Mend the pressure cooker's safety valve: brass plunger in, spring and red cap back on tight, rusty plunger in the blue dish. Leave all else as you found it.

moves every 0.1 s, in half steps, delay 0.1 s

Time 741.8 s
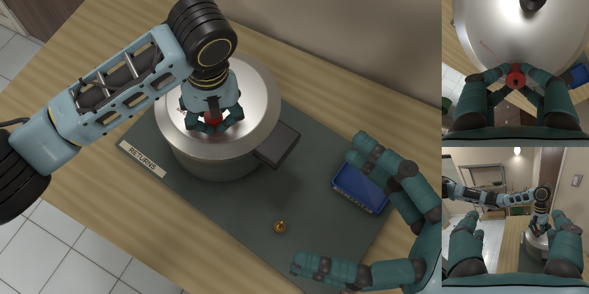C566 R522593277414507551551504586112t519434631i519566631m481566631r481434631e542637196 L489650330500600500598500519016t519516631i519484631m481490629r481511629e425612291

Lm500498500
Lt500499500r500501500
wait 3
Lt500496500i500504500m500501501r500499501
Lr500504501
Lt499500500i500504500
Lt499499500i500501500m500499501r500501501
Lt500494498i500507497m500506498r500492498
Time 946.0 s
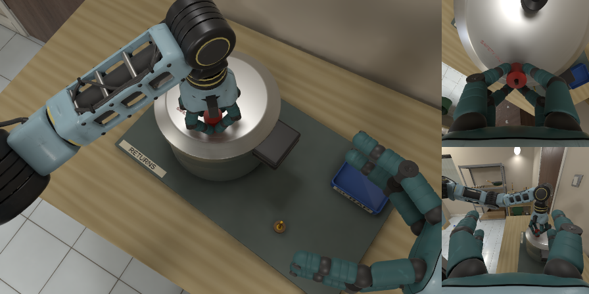C566 R522593277414507551551504586112t519434631i519566631m481566631r481434631e542637196 L488649330500600500598500519017t518518631i519485631m481493632r481507632e425612291

Lt500488495i500519492m500515491r500484491
Li500518492m500515492r500483491
hold
Lt500491497r500484492
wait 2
Lt500492497i500515493m500513493r500486493
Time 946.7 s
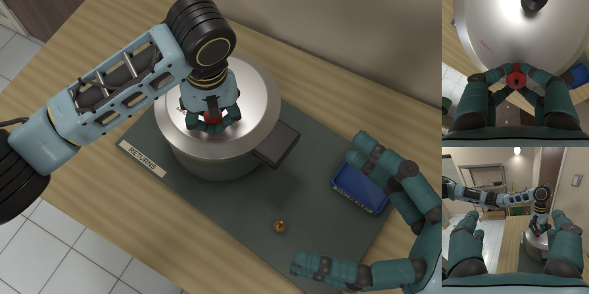C566 R522593277414507551551504586112t519434631i519566631m481566631r481434631e542637196 L488650330500600500598500519014t519517630i519486631m481493630r481508630e425612291

Lt500494498i500512495m500510495r500489495
Lt500498499i500504498m500504498r500496498
Lt500501500i500499500m500499500r500501500
Lt500503500i500497500m500497500r500503500
Lt500503500i500497500m500497500r500503500
hold
Lm500498500
Lm500498500r500502500
Lt500497500m500499500r500502500
Lr500503500
Lt500497500
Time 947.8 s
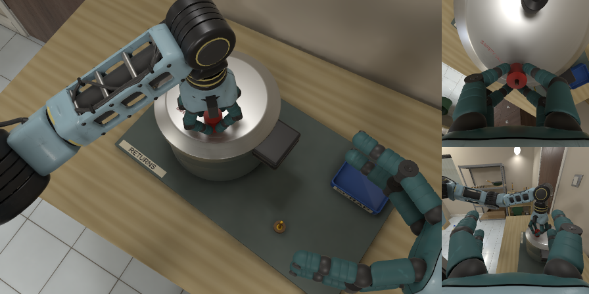C566 R522593277414507551551504586112t519434631i519566631m481566631r481434631e542637196 L488650330500600500598500519017t519517630i519484631m481490630r481510630e425612291

hold
Lt499502501i500504500m500502501r500499501
Lr500498501
Li500504500m500498501
Li500499500r500496500
Li500499500r500495500
Lr500495500
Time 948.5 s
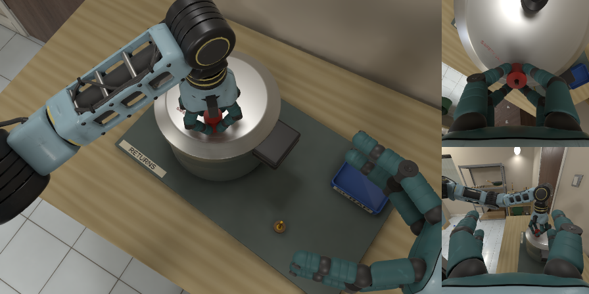C566 R522594277414507551551504586112t519434631i519566631m481566631r481434631e542637196 L489649330500600500598500519017t518518631i519485631m481488631r481508632e425612291

Lt500499499i500502499m500502499r500498499
Lt500494498i500509497m500509497r500492496
Lt500490497i500515494m500515494r500486493
Lt500492498i500513495m500511495r500488494
Lt500493498i500513495m500508496r500488494
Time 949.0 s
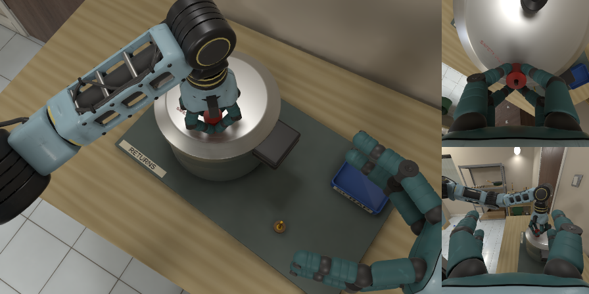C566 R522593277414507551551504586112t519434631i519566631m481566631r481434631e542637196 L488650330500600500598500519012t519516630i519487631m481494629r481508631e425612291

Lt500494498i500511495r500489494
Lr500489495
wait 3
Lt500496498i500508497m500506497r500492496
Lt500499500i500503499m500502499r500497499
Lt500501500i500499500m500499500r500501500
Lt500503500i500497500m500497500r500503500
Lt500503500i500497500m500497500r500503500
Lm500497500
Lr500502500
Lr500502500
Lt500499500
Lt500497500
hold
hold
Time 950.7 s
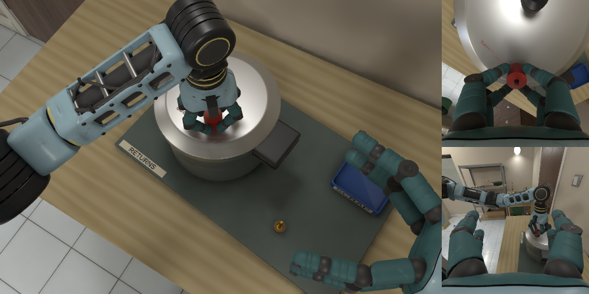C566 R522593277414507551551504586112t519434631i519566631m481566631r481434631e542637196 L488650330500600500598500519017t519517631i519484631m481490630r481511630e425612291

Lt500501501i500504501m500501502r500497501
hold
Lt500501500i500504500m500502501r500496500
Li500500499m500505500r500494500
Lt500498499i500503499m500502499r500498499
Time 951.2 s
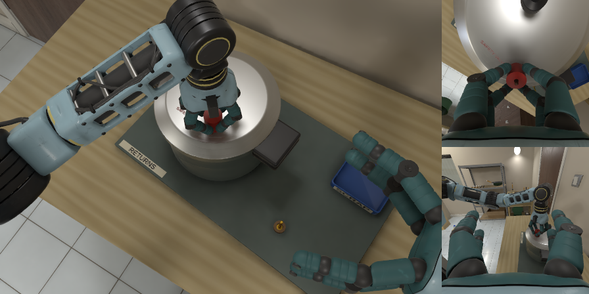C566 R522593277414507551551504586112t519434631i519566631m481566631r481434631e542637196 L488649330500600500598500519016t519518631i519486631m481492631r481509632e425612291

Lt500494498i500509497m500507497r500492496
Lt500490496i500516493m500513493r500486492
Lt500490497i500517493m500514493r500484492
Lt500493498i500513494m500509495r500488494
Lt500493498i500515494m500511495r500487494
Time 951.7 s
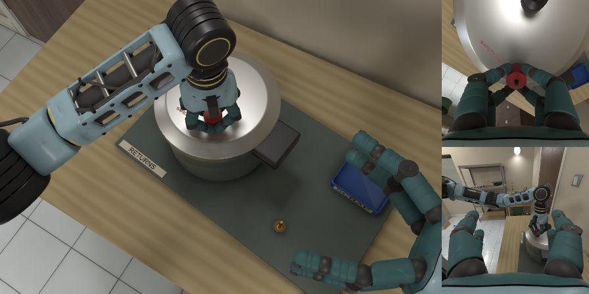C566 R522593277414507551551504586112t519434631i519566631m481566631r481434631e542637196 L488650330500600500598500519012t519515631i519488631m481494630r481508631e425612291

Lt500494498i500513495m500509496r500488495
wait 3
Lt500495499i500510496m500507497r500491496
Lt500498500i500503499m500502499r500497499
Lt500501500i500499500m500499500r500501500
Lt500503500i500497500m500497500r500503500
Lt500504500i500497500m500496500r500504500
hold
Li500498500r500503500
Lt500498500
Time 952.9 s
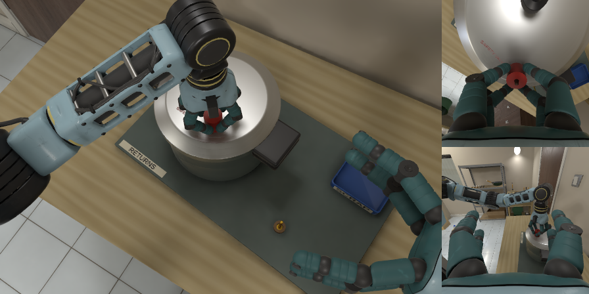C566 R522593277414507551551504586112t519434631i519566631m481566631r481434631e542637196 L488650330500600500598500519018t519518631i519484631m481490630r481511631e425612291

Lt500496500r500502500
hold
Lt500498499r500502500
hold
Lt499500500i500506500m500503501r500497500
Lt499502501
Lm500504501
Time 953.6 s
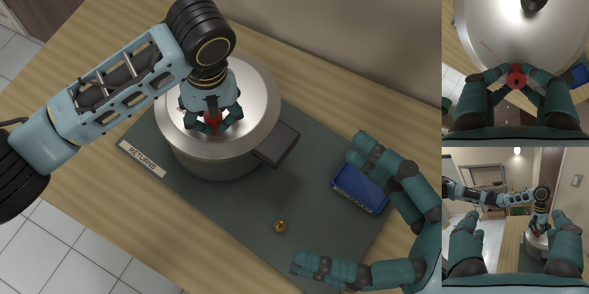C566 R522593277414507551551504586112t519434631i519566631m481566631r481434631e542637196 L488650330500600500598500519014t518517631i519487632m481491631r481511631e425612291

Li500501499m500505500r500495500
Li500500499r500494500
hold
Lt500497499i500505498m500505498r500496498
Lt500493498i500512496m500511495r500490495
Lt500489496i500518493m500517491r500484491
Lt500493497i500513494m500513493r500487493
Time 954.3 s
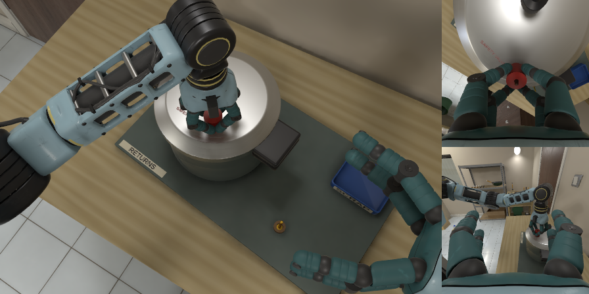C566 R522593277414507551551504586112t519434631i519566631m481566631r481434631e542637196 L488650330500600500598500519011t518516631i519489631m481497630r481507631e425612291

Lt500493497i500513494
Lt500491497i500515493r500489495
Lt500490496i500517492m500511494r500488494
Li500518491r500487493
hold
Li500518492m500513493r500486493
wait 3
Lt500495498i500509496m500507496r500493496
Lt500499500i500500499m500499500r500500499
Lt500502500i500498500m500498500r500502500
Lt500504500i500496500m500496500r500504500
hold
Lm500497500r500504500
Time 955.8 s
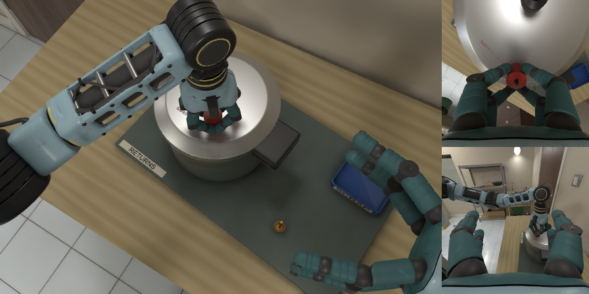C566 R522593277414507551551504586112t519434631i519566631m481566631r481434631e542637196 L488650330500600500598500519017t519518630i519485631m481496630r481507630e425612291

Lt500499500m500497500
Lt500496500r500503500
Lt500496500m500498500
Lt500497500r500501500
hold
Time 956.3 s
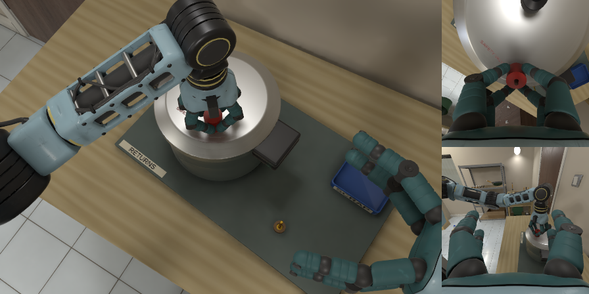C566 R522593277414507551551504586112t519434631i519566631m481566631r481434631e542637196 L489650330500600500598500519016t519516630i519484631m481493629r481511630e425612291

Lr500500501
Lt499502501i500504501m500501502r500498502
Li500504500r500498501
Li500505500m500502501r500496500
Lt500501500i500501500r500495500
Lr500494500
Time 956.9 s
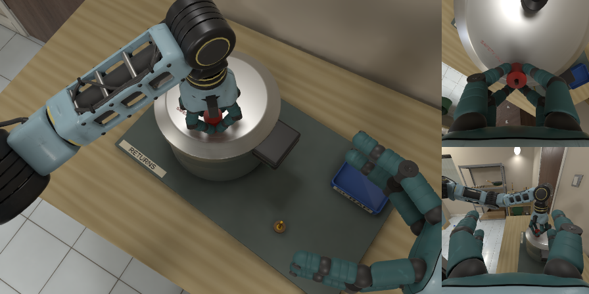C566 R522593277414507551551504586112t519434631i519566631m481566631r481434631e542637196 L488649330500600500598500519016t518518631i519486632m481494631r481509632e425612291

Lt500497499i500505498m500503499r500496498
Lt500492497i500512495m500510495r500490494
Lt500488496i500518492m500516492r500484491
Lt500491497i500516493m500515492r500485492
Li500514494m500509495r500490495
Lt500492497i500515493m500509495r500490495
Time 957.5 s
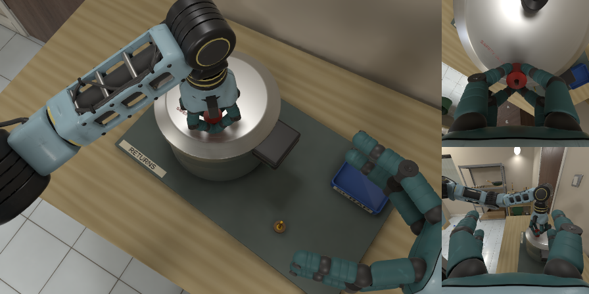C566 R522593277414507551551504586112t519434631i519566631m481566631r481434631e542637196 L488650330500600500598500519011t519515630i519489631m481499629r481505629e425612291

Lt500491496i500517492m500512493r500487493
Lt500490497m500513493
hold
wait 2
Lt499493498i500513495m500510495r500490495
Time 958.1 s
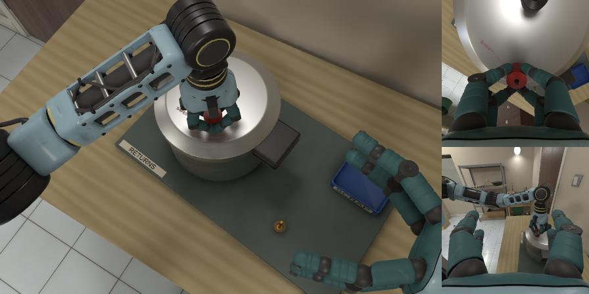C566 R522593277414507551551504586112t519434631i519566631m481566631r481434631e542637196 L488650330500600500598500519012t519516630i519488631m481499630r481505630e425612291

Lt500498499i500505498m500503498r500496498
Lt500501500i500499500m500499500r500501500
Lt500503500i500497500m500497500r500503500
Lt500504500i500496500m500496500r500504500
hold
Lm500496500r500504500
Lt500498500
Lt500496500m500497500r500503500
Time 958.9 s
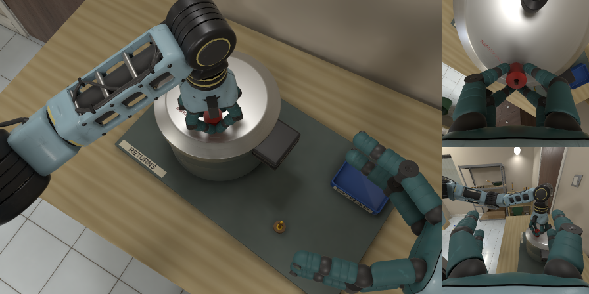C566 R522593277414507551551504586112t519434631i519566631m481566631r481434631e542637196 L488650330500600500598500519020t519520631i519483631m481494629r481510629e425612291

Lm500498500r500502500
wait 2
Lt499501500i500505500m500500502r500499502
hold
Li500505500m500501502r500498501
Li500500499m500503501r500496500
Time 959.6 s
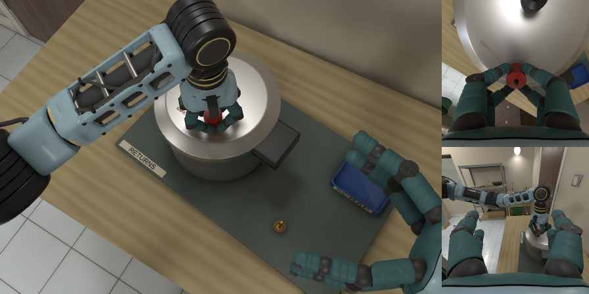C566 R522593277414507551551504586112t519434631i519566631m481566631r481434631e542637196 L488649330500600500598500519015t518518631i519486632m481494631r481511631e425612291

Li500500499r500495500
Lr500495500
Li500501500r500498499
Lt500496499i500508497m500508496r500492496
Lt500491497i500515494m500515492r500486493
Lt500489496i500518492m500518490r500482491
Lt500494498i500511496m500511495r500489495
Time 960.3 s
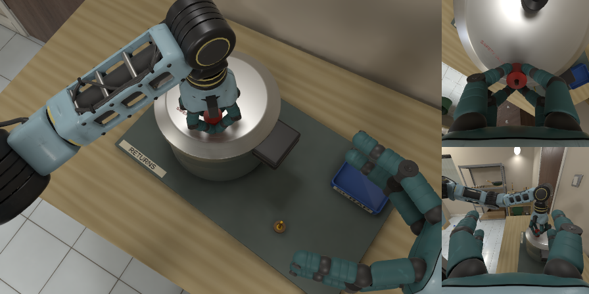C566 R522593277414507551551504586112t519434631i519566631m481566631r481434631e542637196 L488650330500600500598500519011t519516630i519488630m481499629r481505630e425612291

Lt500493497i500512495m500510494r500489494
Lt500492497i500514494m500512493r500488493
Lt500491497i500516493m500514492r500486492
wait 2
Li500515493
Lt500493498i500511495m500510494r500489495
Lt500498499i500504498m500504498r500496498
Lt500501500i500499500m500499500r500501500
Lt500503500i500497500m500497500r500504500
Lt500504500i500497500m500496500r500504500
hold
Lt500501500
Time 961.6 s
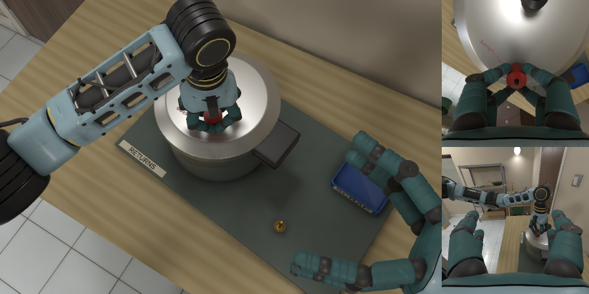C566 R522593277414507551551504586112t519434631i519566631m481566631r481434631e542637196 L488650330500600500598500519018t519519630i519485631m481496630r481508630e425612291

Lt500497500m500498500r500502500
Lt500495500
hold
hold
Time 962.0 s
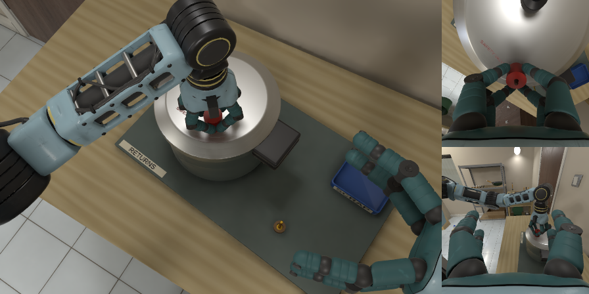C566 R522593277414507551551504586112t519434631i519566631m481566631r481434631e542637196 L489650330500600500598500519016t519516630i519484631m481494629r481510630e425612291

hold
Lt499502501i500504501m500501502r500498502
hold
Li500504500r500497501
Li500499500r500494500
Lt500496499i500505498m500504498r500494498
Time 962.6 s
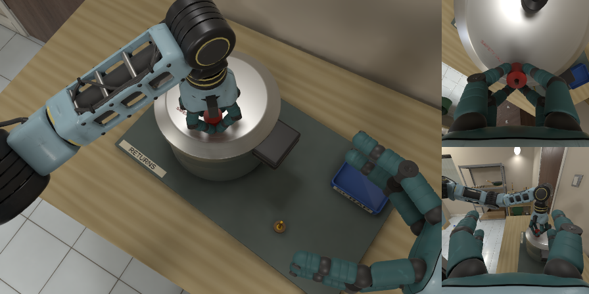C566 R522593277414507551551504586112t519434631i519566631m481566631r481434631e542637196 L488649330500600500598500519016t518518631i519486631m481495631r481509632e425612291

Lt500491497i500512495m500511494r500488494
Lt500488495i500519491m500517490r500483490
L496500500t500491496i500516493m500514492r500485492
Lt500493497i500513494m500509495r500491495
Lt500492497i500514494m500511494r500489494
Lt500491497i500516493m500512493r500487493
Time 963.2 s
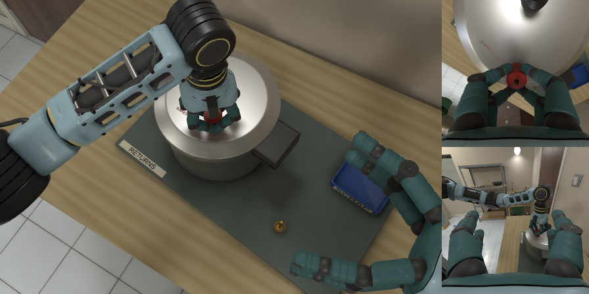C566 R522593277414507551551504586112t519434631i519566631m481566631r481434631e542637196 L488650330500600500598500519010t519515630i519489630m481499629r481505630e425612291

Lt500490497m500513493r500486493
hold
Li500516493
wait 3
Lt500495499i500508497m500507497r500493497
Lt500501500i500501500m500500499r500500499
Lt500502500i500498500m500498500r500502500
Lt500504500i500496500m500496500r500504500
Lm500496500r500504500
Li500497500m500496500r500504500
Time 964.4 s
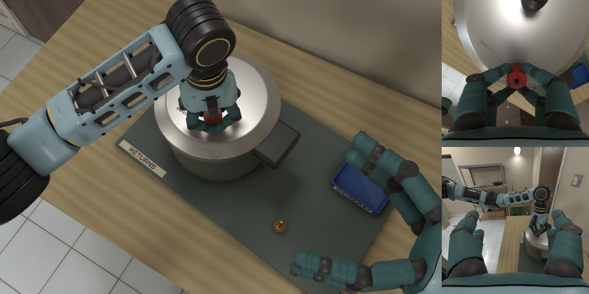C566 R522593277414507551551504586112t519434631i519566631m481566631r481434631e542637196 L488650330500600500598500519018t519519631i519485631m481496629r481508630e425612291

Lt500499499m500496500r500504500
Lt500496499m500496500r500504500
Lt500497500
Lm500498501r500502501
Lt500499500m500500501r500500501
Lt500499500
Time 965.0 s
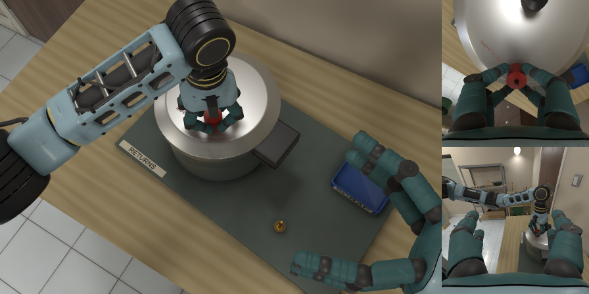C566 R522593277414507551551504586112t519434631i519566631m481566631r481434631e542637196 L488650330500600500598500519018t519517630i519483631m481492630r481511630e425612291

Lt499501501i500505500m500501502r500497501
Lm500502501
Lm500503501r500496500
Li500505500m500503500r500495500
Li500499500r500494500
Lt500496499i500504498m500504498r500495498
Lt500491497i500511495m500511495r500489494
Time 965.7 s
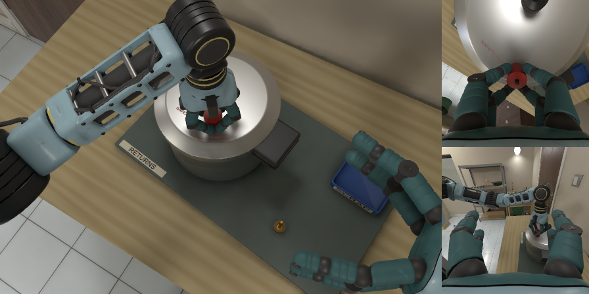C566 R522593277414507551551504586112t519434631i519566631m481566631r481434631e542637196 L488649330500600500598500519015t518518631i519487631m481494631r481509632e425612291

Lt500488495i500518492m500517491r500484491
Li500518492m500517491r500483491
Lt500489496i500518492
Lm500512493r500487493
Li500517492m500513492r500486492
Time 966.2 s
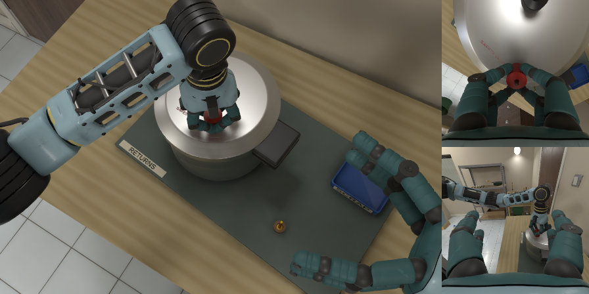C566 R522593277414507551551504586112t519434631i519566631m481566631r481434631e542637196 L488650330500600500598500519010t519515630i519489630m481499629r481505630e425612291

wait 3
Lt500492498i500513495m500510495r500489495
Lt500497499i500504498m500503498r500496498
Lt500501500i500499500m500499500r500501500
Lt500503500i500497500m500497500r500503500
Lt500504500i500496500m500496500r500504500
hold
Lm500497500r500503500
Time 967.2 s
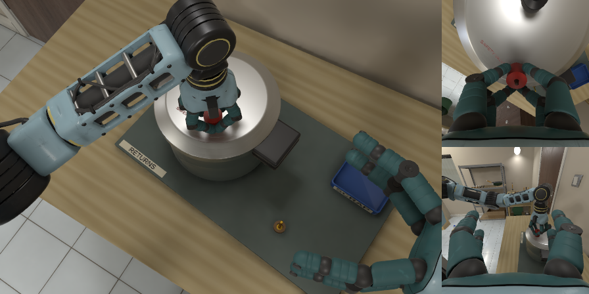C566 R522593277414507551551504586112t519434631i519566631m481566631r481434631e542637196 L488650330500600500598500519020t519520631i519484631m481495629r481509630e425612291

Lt500498500m500497500r500503500
Lt500496500m500498500
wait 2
Lt500499499
Lt499500500i500504500m500500502r500499501
hold
Lt499501500i500504500m500501501r500498501
Li500505500m500502501r500497501
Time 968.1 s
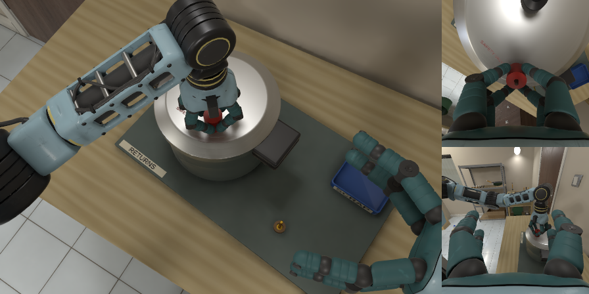C566 R522593277414507551551504586112t519434631i519566631m481566631r481434631e542637196 L488649330500600500598500519015t518518631i519487631m481494631r481510631e425612291

Li500499500r500496500
Li500499500r500495500
Lt500498500i500504499m500503499r500496499
Lt500494498i500512496m500509495r500490495
Lt500490496i500518492m500516491r500484491
Lt500489496i500518492m500517491r500482491
Lt500494498i500512495m500511494r500488494
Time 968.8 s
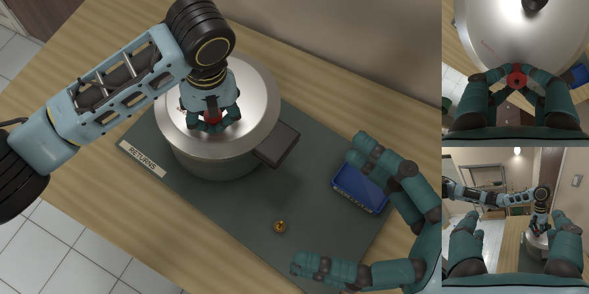C566 R522593277414507551551504586112t519434631i519566631m481566631r481434631e542637196 L488650330500600500598500519010t519516630i519489631m481499629r481505630e425612291

Lt500493497i500513494m500507496
Lt500492497i500515493m500511494r500488493
Lt500491497i500517493m500513493r500486493
Li500517492
hold
Lr500486492
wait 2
Lt500495499i500508497m500506497r500493497
Lt500499500i500499500m500499500r500500501
Lt500502500i500498500m500498500r500502500
Lt500504500i500496500m500496500r500504500
hold
Lm500497500r500504500
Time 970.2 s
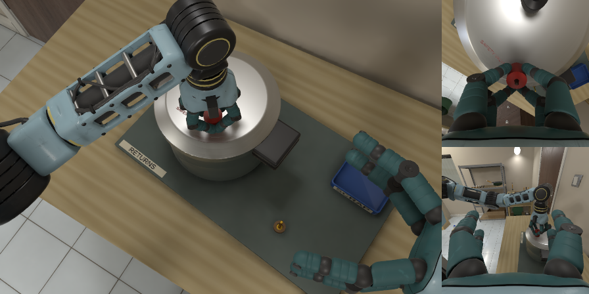C566 R522593277414507551551504586112t519434631i519566631m481566631r481434631e542637196 L488650330500600500598500519017t519519630i519486631m481497629r481507630e425612291

Lt500499499m500497500r500504500
Lt500495499m500497500
hold
Lr500501501
Lm500499501r500500501
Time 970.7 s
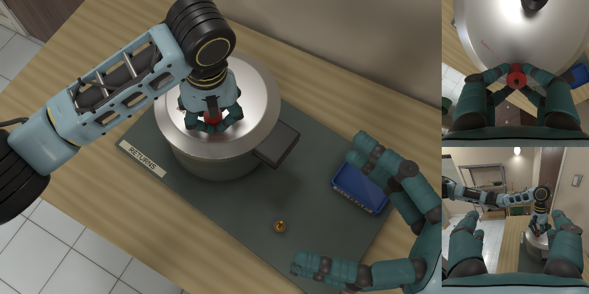C566 R522593277414507551551504586112t519434631i519566631m481566631r481434631e542637196 L489650330500600500598500519016t519516630i519484631m481494629r481511631e425612291

Lm500500501
Lt499503501i500505500m500500502r500497501
Lm500501502r500496500
Lm500502501r500495500
Li500499500r500494500
Li500502499m500501500r500498499
Lt500496499i500509497m500507497r500491496
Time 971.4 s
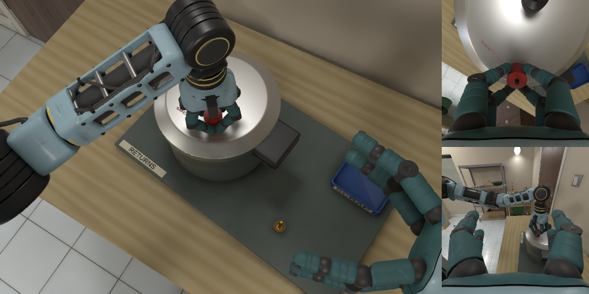C566 R522593277414507551551504586112t519434631i519566631m481566631r481434631e542637196 L488649330500600500598500519016t518519631i519487631m481495631r481509632e425612291

Lt500491497i500516493m500513493r500485492
Lt500489496i500519491m500517491r500482490
Lm500514492
Lm500513493r500485492
Li500517492
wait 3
Lt500493498i500513495m500510495r500489495
Lt500498499i500504498m500503498r500496498
Lt500501500i500499500m500499500r500501500
Lt500503500i500497500m500497500r500503500
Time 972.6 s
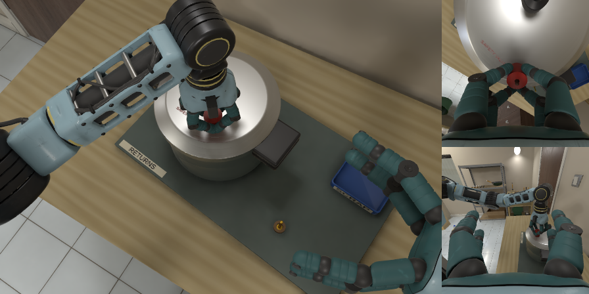C566 R522593277414507551551504586112t519434631i519566631m481566631r481434631e542637196 L488650330500600500598500519015t519518630i519487631m481497630r481507630e425612291

Lt500503500m500497500r500503500
hold
Lm500497500r500503500
Lt500498500i500499499m500497500r500504500
Lt500494499m500497500
hold
Lt500496500
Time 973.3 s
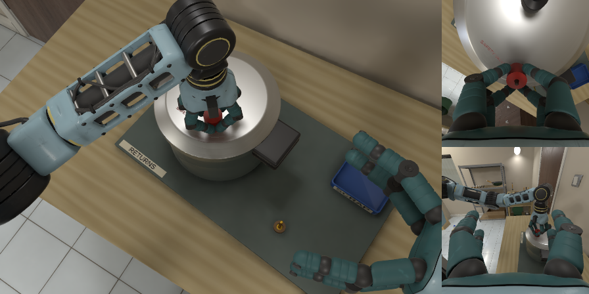C566 R522593277414507551551504586112t519434631i519566631m481566631r481434631e542637196 L489650330500600500598500519015t519516630i519485630m481494629r481510630e425612291

hold
Lt500503501i500502501m500499502r500499501
Lt500504501m500500502
Li500503501m500501502r500498501
Li500504500m500502501r500496500
Li500500501r500495500
Li500499500r500495500
Lt500498500i500504499m500503499r500497499
Lt500494498i500511495m500510495r500490495
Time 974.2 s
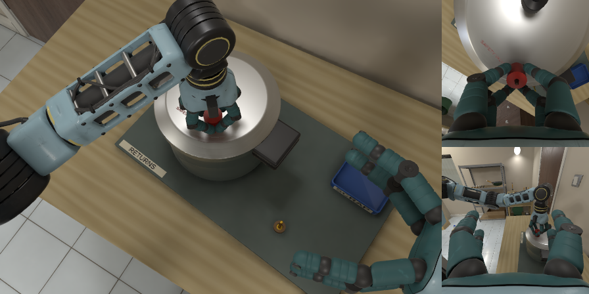C566 R522593277414507551551504586112t519434631i519566631m481566631r481434631e542637196 L488649330500600500598500519017t519519631i519486631m481494631r481509632e425612291

Lt500490496i500517492m500516491r500484491
Lt500490496i500518491m500517490r500482490
Lt500491497i500517492m500515492r500484492
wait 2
Lr500485492
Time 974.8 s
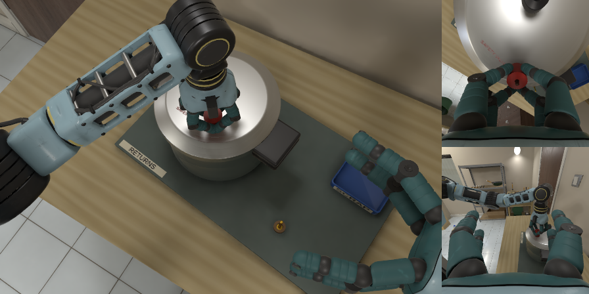C566 R522593277414507551551504586112t519434631i519566631m481566631r481434631e542637196 L488650330500600500598500519014t519517630i519487631m481498630r481506630e425612291

Lt500494498i500513495m500510495r500489494
Lt500498499i500504498m500503498r500496498
Lt500501500i500499500m500499500r500501500
Lt500503500i500497500m500497500r500504500
Lt500503500i500497500m500497500
hold
Lm500497500r500503501
Lt500497500
Lt500495500m500498500
hold
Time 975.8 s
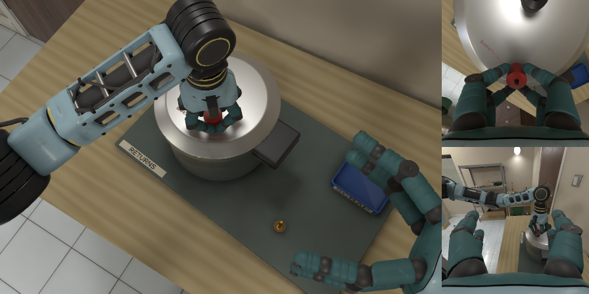C566 R522593277414507551551504586112t519434631i519566631m481566631r481434631e542637196 L488650330500600500598500519016t519517630i519485631m481495629r481510631e425612291

Lr500501500
hold
Lt499502501i500504501m500501502r500497501
hold
Li500504500r500496500
Lt500499500i500502499r500498499
Lt500494498i500508496m500506496r500491495
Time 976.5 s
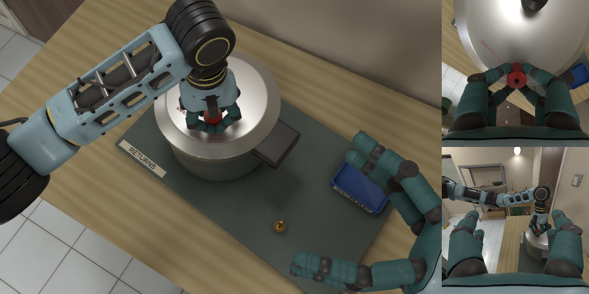C566 R522593277414507551551504586112t519434631i519566631m481566631r481434631e542637196 L488649330500600500598500519015t519518631i519487632m481495631r481509632e425612291

Lt500490496i500514493m500513492r500485492
Lt500489496i500517492m500516491r500482491
Lt500492497i500514494m500513493r500485493
Lt500491497i500516494
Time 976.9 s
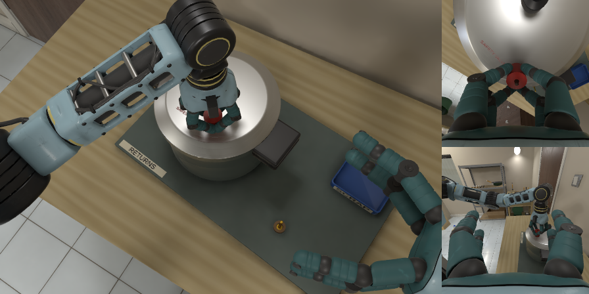C566 R522593277414507551551504586112t519434631i519566631m481566631r481434631e542637196 L488650330500600500598500519010t519515630i519489630m481499629r481504629e425612291

Li500516493m500512493r500486493
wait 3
Lt499493497i500512494m500509495r500489494
Lt500498499i500504498m500503498r500496498
Lt500501500i500499500m500499500r500501500
Lt500503500i500497500m500497500r500504500
Lt500504500i500497500m500496500r500504500
hold
hold
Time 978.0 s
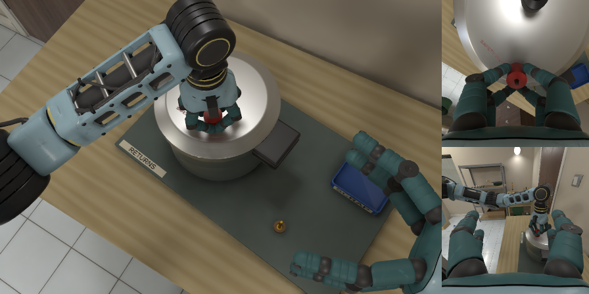C566 R522593277414507551551504586112t519434631i519566631m481566631r481434631e542637196 L488650330500600500598500519019t519520630i519485631m481494629r481508630e425612291

Lt500498500m500498500r500503501
Lt500495500
hold
hold
hold
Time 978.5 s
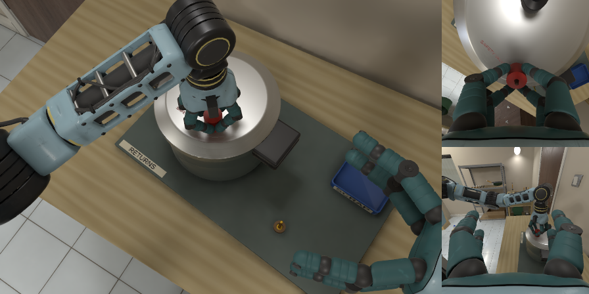C566 R522593277414507551551504586112t519434631i519566631m481566631r481434631e542637196 L488650330500600500598500519016t519517630i519486631m481493630r481509631e425612291

Lt499502500i500504500m500500502r500498501
Lt499502501
Lm500501502r500497501
Li500499500m500503501r500496500
Lt500496499i500506498m500504498r500494497
Lt500492497i500513495m500510494r500487493
Lt500489496i500518492m500516491r500482490
Lt500490496m500515492r500483491
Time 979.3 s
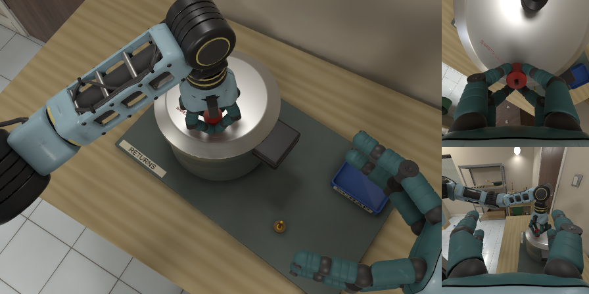C566 R522594277414507551551504586112t519434631i519566631m481566631r481434631e542637196 L488650330500600500598500519011t518516630i519488631m481495630r481506631e425612291

Lt500494498i500512495m500510495r500488494
Lt500493498i500513495m500509496r500489495
Lt500494498i500512495m500507496r500490495
Lt500493497i500513494m500509495r500489494
Lt500491497i500515493m500510494r500487493
Lt500490496i500517492m500512493r500485492
hold
Lt500495498i500509496m500506497r500492496
Lt500501500i500499500m500500501r500500499
Lt500503500i500498500m500498500r500502500
Lt500504500i500497500m500496500r500504500
hold
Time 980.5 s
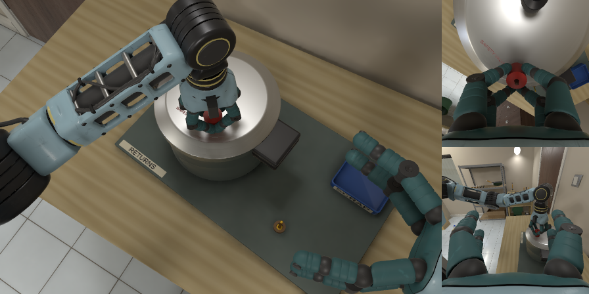C566 R522593277414507551551504586112t519434631i519566631m481566631r481434631e542637196 L488650330500600500598500519016t519518630i519486631m481496629r481506630e425612291

Li500498500m500497500r500503500
Lt500498500m500498500
Lt500496500r500502500
hold
Lt500497500
Lt499503501i500504500m500500502r500499501
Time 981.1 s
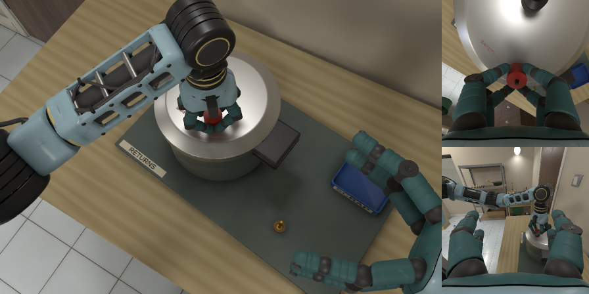C566 R522593277414507551551504586112t519434631i519566631m481566631r481434631e542637196 L488650330500600500598500519017t519517630i519484631m481493629r481509629e425612291

hold
Lm500501502
Li500499500m500503501r500497501
hold
Lt500499500i500501500m500501500r500499500
Lt500494498i500509497m500508496r500493496
Lt500490497i500516494m500514493r500487493
